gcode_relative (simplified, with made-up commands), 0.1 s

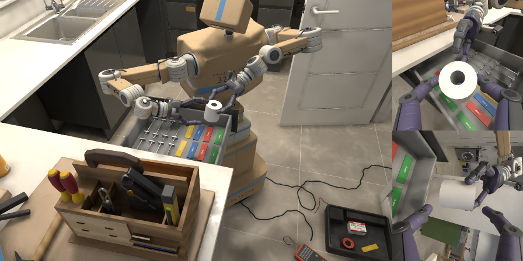R 296 -300 988, 29 91 -29, 4 29 96, 89, tips 0 -53 146, 0 52 147. L 299 -240 997, 3 -87 -49, -100 -4 -1, 57, tips 0 38 146, 0 -36 147. Camera 1066 -712 1738, -64 32 -70, 48 88 -4

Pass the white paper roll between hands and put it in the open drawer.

T1 G91 G1 X-7.5 Y-20.7 Z4.9 A0.0 B0.0 C0.0 S90.2
T2 G91 G1 X-2.5 Y-0.6 Z-4.8 A0.4 B0.1 C-0.3 S42.6
